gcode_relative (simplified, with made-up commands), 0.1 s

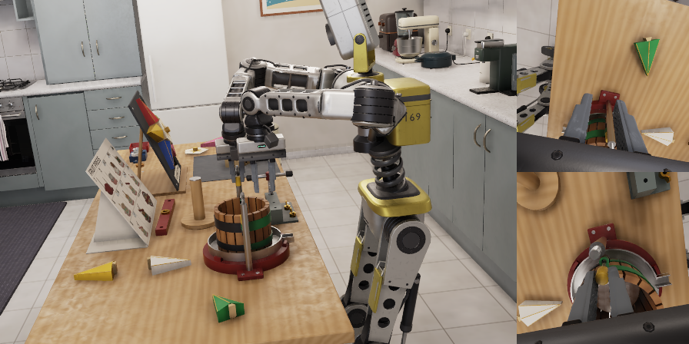R 422 -43 210, 0 -17 -98, -100 0 0, 15. L 369 310 292, 0 0 -100, 100 0 0, 27. Base. Camera 467 1764 776, -6 -95 -29, -99 8 -8

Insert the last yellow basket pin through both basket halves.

T1 G91 G1 X0.0 Y-0.9 Z-6.8 A0.0 B0.0 C0.0 S0.5
